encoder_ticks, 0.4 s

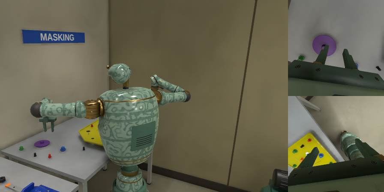R joints 134 100 -105 131 -137 145 -124, 284 -429 242, -1 0 -100, -98 -18 1, 110. L joints 95 61 -97 87 -119 97 -38, 508 394 99, 0 -1 -100, -58 -81 1, 43. Torso joints 336. Base. Camera -1124 742 794, 77 -58 -26, -59 -80 3
3575,3183,855,3540,491,3692,643,110,3124,2736,943,3038,692,3147,1613,43,336,0,0,2048

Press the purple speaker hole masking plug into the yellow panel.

3575,3183,855,3540,490,3693,642,110,3087,2768,940,2956,714,3100,1520,43,336,0,0,2048
